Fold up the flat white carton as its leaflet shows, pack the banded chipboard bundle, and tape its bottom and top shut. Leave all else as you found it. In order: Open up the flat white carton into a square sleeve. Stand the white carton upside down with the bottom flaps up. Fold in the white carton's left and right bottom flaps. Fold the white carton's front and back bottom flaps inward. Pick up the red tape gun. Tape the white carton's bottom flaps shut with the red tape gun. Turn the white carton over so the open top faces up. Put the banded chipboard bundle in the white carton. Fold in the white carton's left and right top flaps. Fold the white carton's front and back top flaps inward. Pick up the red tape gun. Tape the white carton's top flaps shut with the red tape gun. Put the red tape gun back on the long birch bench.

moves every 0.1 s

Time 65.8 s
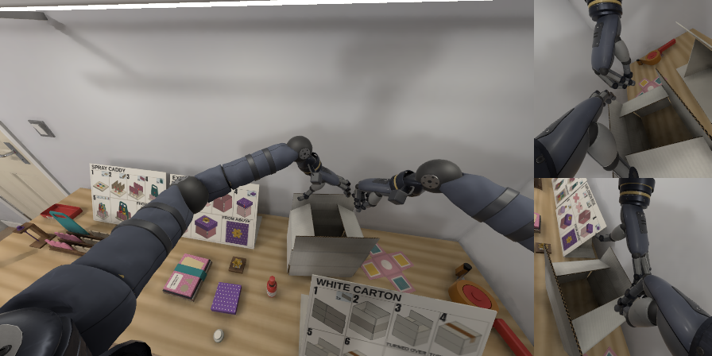C539 R574608345500600500447500585000t514551621i522547624m506552625r487551621l472553610e628564256 L548611358500600500401500487096t515536606i521370607m504369608r488369605l469375584e452577328

R492499505500498500500 L491500504500498500500 B500500481
R489499507500497500500e494497511 L487500505500497500500e487497501 B500500480
R486500508500497500500 L484500505500497500500 B500500480
R483500508500497500500 L482499505500497500500 B500500481
R483500508500497500500 L482500505500497500500 B500500482
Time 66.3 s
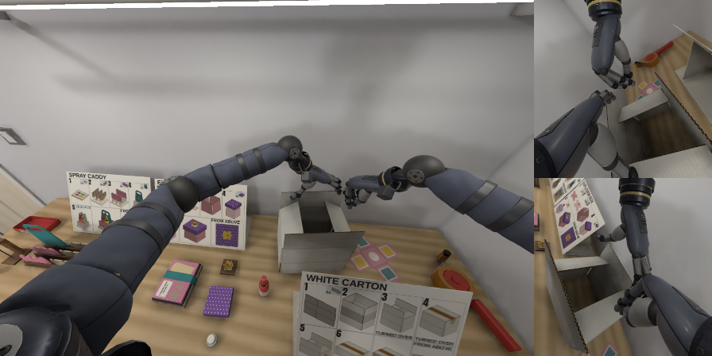C539 R567608349500600500442500581000t514551621i522547624m506552625r487551621l472553610e624564263 L540611360500600500402500482096t515536606i521370607m504369608r488369605l469375583e444577328

R485500508500497500500 L483500505500496500500 B500500485
R486500507500497500500 L485500504500497500500 B500500488
R487500506500497500500 L487500503500498500500 B500500492
R489499505500497500500 L488500503500498500500
R490499504 L490500502500498500500
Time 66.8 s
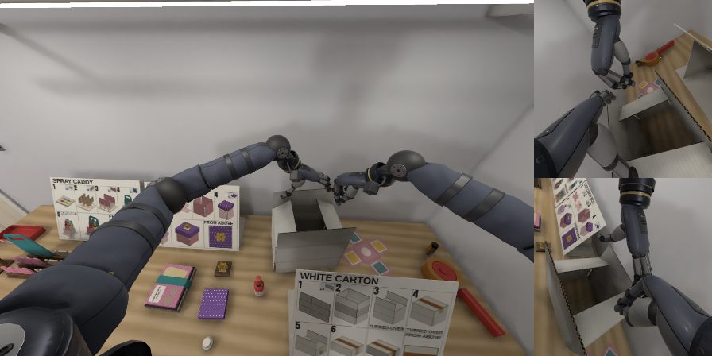C539 R560608353500600500437500578000t514551621i522547624m506552625r487551621l472553610e619565269 L533611363500600500403501477096t515536606i521370607m504369608r488369605l469375583e437577328

R492500503500499500500 L491500502500498500500
R495500502 L495500501
hold
L500500500
hold
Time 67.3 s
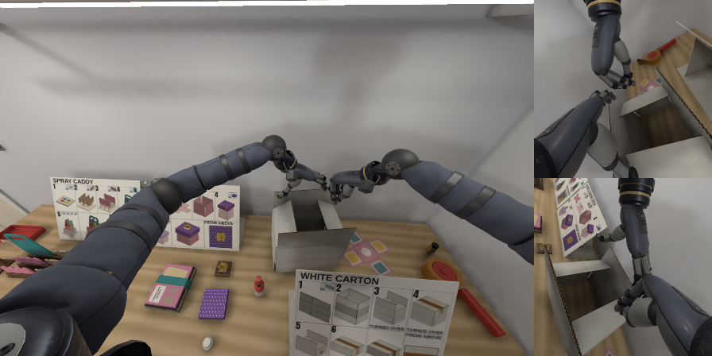C539 R557608354500600500437500577000t514551621i522547624m506552625r487551621l472553610e618565271 L530611363501600500403501475096t515536606i521370607m504369608r488369605l469375583e435578327

hold
hold
R496501493500504500500 L501503500500501500500
R492503485499509500500 L504508499500502500500
R488504477499513499500 L507512498500503500500
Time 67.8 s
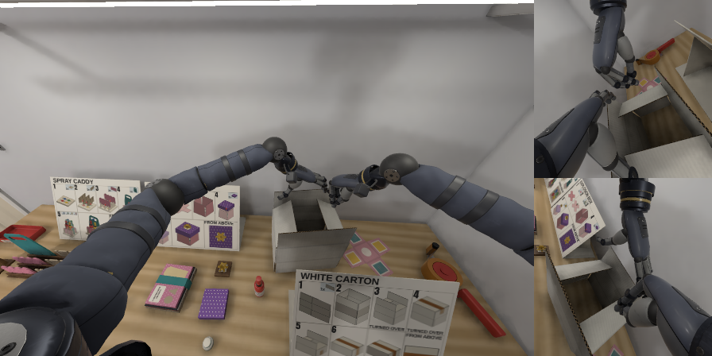C539 R556609351500600499442501581000t514551621i522547624m506552625r487551621l472553610e619565269 L531613363500600500403500477096t515536606i521370607m504369608r488369605l469375583e436578327

R485505471498516499500 L508515498500504500500
R483505469498518499500 L508516498500505500500
R483506469498519499500 L507517499500505500500
R482507469498519499500 L507517499500504500500
R482507469497519500500 L507518499500504500500
